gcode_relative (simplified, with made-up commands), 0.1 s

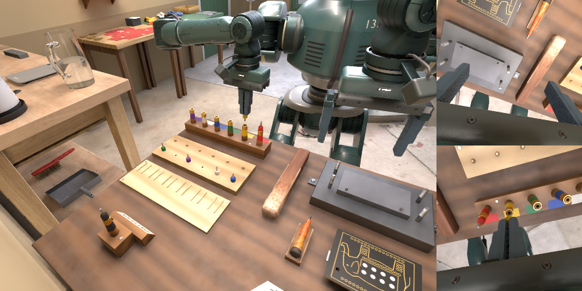R 314 -213 132, 0 0 -100, -22 -98 0, 3. L 479 42 200, 0 0 -100, 0 -100 0, 110. Base. Camera 870 -54 455, -72 -32 -61, -37 93 -5

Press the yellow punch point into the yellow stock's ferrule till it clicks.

T1 G91 G1 X-0.4 Y0.0 Z-0.5 A0.0 B0.0 C0.0 S0.3
